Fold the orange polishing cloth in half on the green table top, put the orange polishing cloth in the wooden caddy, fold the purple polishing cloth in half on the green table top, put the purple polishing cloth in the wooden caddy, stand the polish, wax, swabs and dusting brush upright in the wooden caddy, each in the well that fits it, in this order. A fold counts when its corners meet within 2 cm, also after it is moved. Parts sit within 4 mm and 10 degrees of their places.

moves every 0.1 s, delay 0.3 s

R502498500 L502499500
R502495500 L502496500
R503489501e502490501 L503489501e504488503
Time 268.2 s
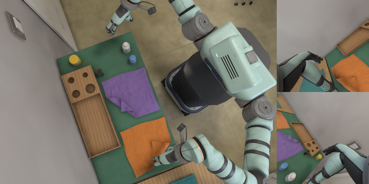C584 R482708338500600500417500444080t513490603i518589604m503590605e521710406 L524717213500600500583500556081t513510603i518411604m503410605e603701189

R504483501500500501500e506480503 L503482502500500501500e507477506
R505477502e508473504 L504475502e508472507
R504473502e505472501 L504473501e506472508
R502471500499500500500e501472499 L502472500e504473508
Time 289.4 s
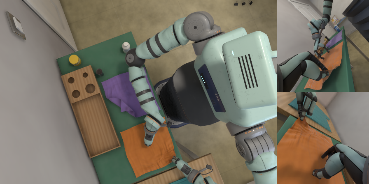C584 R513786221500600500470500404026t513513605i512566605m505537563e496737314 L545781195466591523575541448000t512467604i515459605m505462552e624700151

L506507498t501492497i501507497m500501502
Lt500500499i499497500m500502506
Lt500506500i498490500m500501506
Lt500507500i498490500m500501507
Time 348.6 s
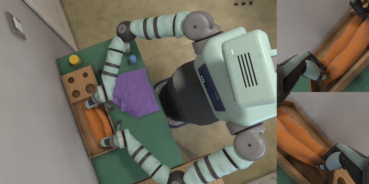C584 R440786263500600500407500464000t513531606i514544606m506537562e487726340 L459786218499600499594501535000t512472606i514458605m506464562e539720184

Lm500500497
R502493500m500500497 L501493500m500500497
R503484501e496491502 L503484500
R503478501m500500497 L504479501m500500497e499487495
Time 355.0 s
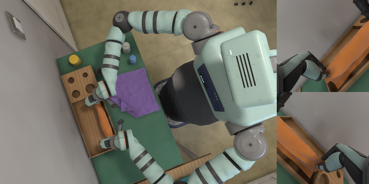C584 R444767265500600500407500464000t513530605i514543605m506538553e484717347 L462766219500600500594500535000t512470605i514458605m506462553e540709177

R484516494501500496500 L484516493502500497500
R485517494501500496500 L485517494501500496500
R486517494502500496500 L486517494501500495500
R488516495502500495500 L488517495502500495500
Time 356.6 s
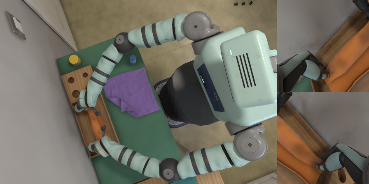C584 R430785260516598507408518465000t513530605i514543605m506538553e485722326 L447785213516598506592483535000t512470605i514458605m506462553e531718197

R501496500t500492500i499510500 L502496500t500506500i499489500m500500505
R502485500t500497500i500504500 L502486500i499496500m500501503
R504475501499500502500t500499500i500502500 L505476501500500501500t500503500i500497500m499500502
R513475505497500506500t500497500i500503500e496491524 L516474506498500506500t500503500
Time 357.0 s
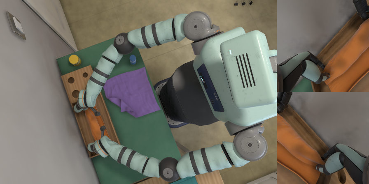C584 R429785260516598507408518465006t513526604i513553605m506536561e485722326 L447785213516598506592483535007t512474604i513447605m506463560e531718197

R523479508495500510500 L526477510496500511500e515488465
R523486508496500511500t500498500 L527485510496500511500
R517492506497500508500 L520492508498500508500
R509496503 L510497504499500504500
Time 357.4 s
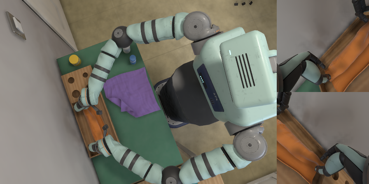C584 R432776261510599504407510465011t513522604i513557605m506536562e484719332 L451776215510599504593489535012t512478604i513443605m505463562e533714190

L503499501
R500500500500500500500
R501499500
hold
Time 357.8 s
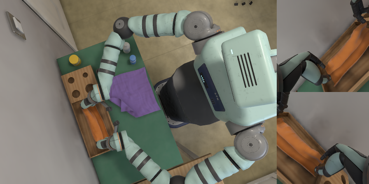C584 R438773263500600500407500465013t513521604i513558605m506536562e484720341 L457773217499600500593501535013t512479604i513443605m505463562e538712181

hold
hold
R506506503500500501500t500502500 L509507503t501500500
R510514505t500506499i500496499m500500499 L516515505499500501500t501495499i501504499m500500499
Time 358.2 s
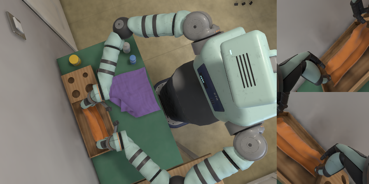C584 R438773263500600500407500464013t513521604i513558605m506536562e484720342 L457773217500600500594500535013t512479604i513443605m505463562e538712181

R510518504499500501500t500502500i500499500m499500500 L514518504t500499500i500501500m501500500
R507519503t500502500i500499500 L510520503t500499500
R504518502500500501500t500505499i500495499m500500499 L505519502t500496499i500503499m500500499
R502516500t500499500i500501500m500500501 L502516501t500500501i500500501m499500500
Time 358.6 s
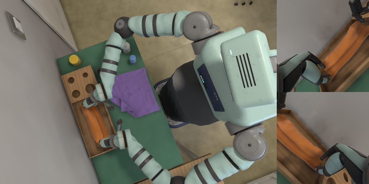C584 R440778264499600500407499465009t513524604i513556605m506536562e485722343 L461778219499600499594501535010t513477604i513445604m505463562e539715180

R501509500t500503499i500497499m500501500 L501509500t500499500i500501500
R501502500t500496501i500501501m500500501 Lt500496499i500504499m500500499
Lt500502500i500499500m500500501
Rt500500501 Lt500500501i500500501
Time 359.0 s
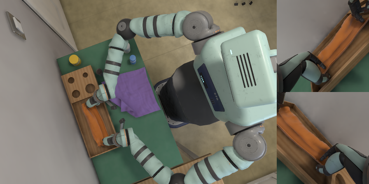C584 R441786264498600499407498465007t513526604i513555605m505536562e487726343 L462786219499600499594501535008t513475604i513445605m505463562e540720182

Rt500504500i500496500 Lt500499501i500501501m500500501
Rt500506500i500495500 Li500503500
Rt500505500i500495500 Lt500496500i500505500
Rt500504500i501495500 Lt500496500i500505500
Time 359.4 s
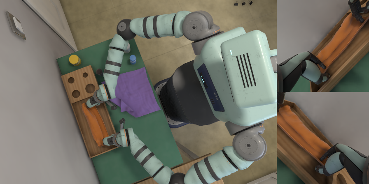C584 R441786265498600499407498465008t513524605i513555605m505536562e487727343 L462786219499600499594501535007t513474604i513445605m505464562e540720182

Rt500504500i501495500 Lt499496500i500505500
Rt500505500i501495500 Lt499496500i500505500
Rt500505500i500495500 Lt500496500i501505500
Rt499505500i500495499 Lt500496500i501505499
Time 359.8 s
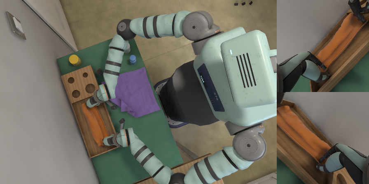C584 R441786265498600499407498465000t513530605i514549606m505536562e487727343 L462786219499600499594501535001t513470604i513451606m505464562e540720182

Rt500505500i501494499 Lt500496500i501506499
Rt500507499i501494498 Lt500495500
Lt500494500
Rt500504499i500496499 Li500504499
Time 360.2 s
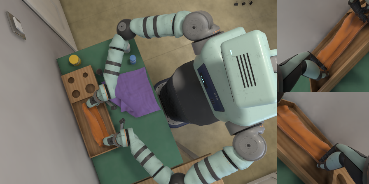C584 R441786265498600499407498465000t513534605i514545606m505536562e487727343 L462786219499600499594501535000t513467605i514455606m505464562e540720182

Rt501508497i501492497m500500499 Lt501491497i501508497m500500499
Rt501514495i502486495m500500497 Lt502485495i502514495m500500497
Rt502516495i503485495 Lt502483494i503516493
Rt501515495m500500497 Li503516494m500500497
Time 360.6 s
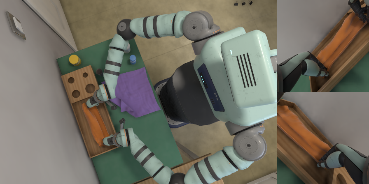C584 R441786265498600499407498465000t512535606i514545606m505536562e487727343 L462786219499600499594501535000t512467606i514455606m505464562e540720182

Rm500500497 Lm500500497
R501497500t500515495i498487495 L501497500
R499491499t500516494i498487494m500500497 L499492499m500500497
R497485498500500499500 L497485498
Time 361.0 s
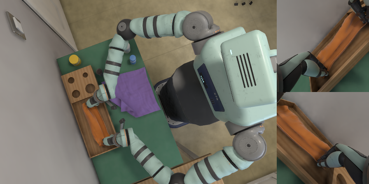C584 R441786265498600499407498465000t514536606i519542605m505536559e487727343 L462786219499600499594501535000t512466606i514457606m505463559e540720182

R496482498m500500497 L496481498500500499500m500500497
R495481499e495487496 L495481498e495486500
R496482499501500499500 L496482498m500500498
R498485499m500501498 L497485499m500499498
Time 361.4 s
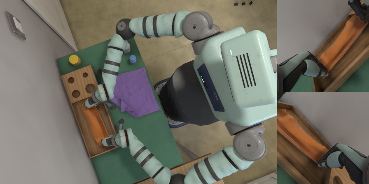C584 R440782264499600499406499465000t510537605i514543605m505537556e487725343 L461782219499600499594501535000t512467606i514457605m505463556e540719181

R499491499 L499492499
hold
R501498500 L501498500
hold
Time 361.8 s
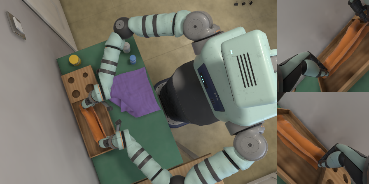C584 R438776263500600500407500465000t510537605i514543605m505537554e485721342 L459776218500600499594500535000t512467606i514457605m505463553e538714181

R501496500 L501496500
R500487500 L499486499
R499475500 L496475498501500500500
R499466499 L494467498
R499462498 L493462497
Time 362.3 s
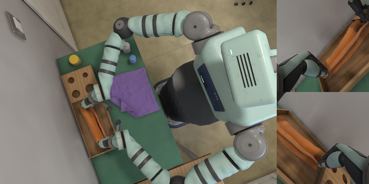C584 R438775263500600500406500465000t510537605i514543605m505538553e485720342 L459775218500600499594500535000t512467606i514457605m505462553e538713181

R498460499 L493460497
R498460499 L493460497
R500459499499500501500 L495458498499500501500
R501457500499500503500 L498457499499500502500e498476499
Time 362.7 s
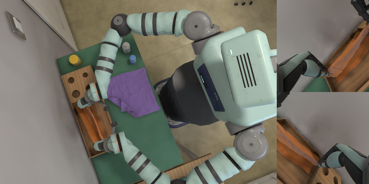C584 R437760263500600500406500465000t510537605i514543605m505538553e483714342 L456760217500600500594500535000t512467606i514457605m505462553e537707180

R503455501498500504500 L501456500499500504500
R504455501498500504500 L503455500498500505500
R505454501498500505500 L505454501498500505500
R507456499499500505500e499476501 L507456498498500504500
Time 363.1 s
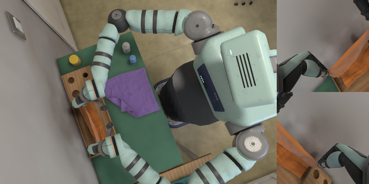C584 R436742262497600499407496465000t510537605i514543605m505538553e481705343 L453742216498600499594502535000t512467606i514457605m505462553e536697179

R513461492499500504500 L512461491498500504500
R520469484499500504500 L519469483499500504500
R526481475499500503500 L526481476499500503500
R529492470 L530493471
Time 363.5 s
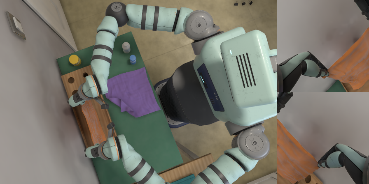C584 R438723262490599496407489465000t510537605i514543605m505538553e480695345 L455723215490599497593510535000t512467606i514457605m505462553e538687177

R530498469500500501500 L530499469
R530500470 L530501469500500500500
R530500471499500501500 L530500470
R530500471 L530500470499499500500
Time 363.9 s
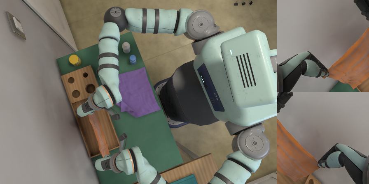C584 R449717251486599495407485465000t510537605i514543605m505538553e480690337 L466717204486599495593515535000t511467606i514457605m505462553e549683167

R530501471 L529500471
R530501471 L529500471500500501500
R530500471499500501500 L529501470
R529500472 L529501472
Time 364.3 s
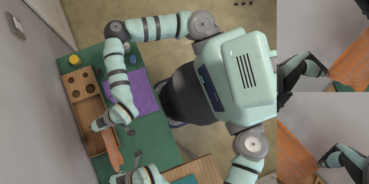C584 R462717237485599494408484465000t510537605i514543605m505538553e480688324 L479717190485599494592516535000t510466606i514459605m505462553e564683156

R523500477 L524500477
R517499485 L516499484
R509499494 L508499493
hold
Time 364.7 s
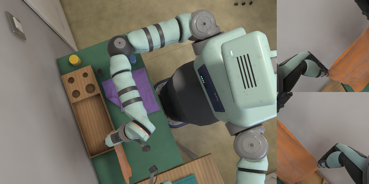C584 R474718224484598494408483465000t510537605i514543605m505538553e484686309 L491718177484599495592517535000t510466605i514459605m505462553e583682150

hold
hold
R501498501
L502498501
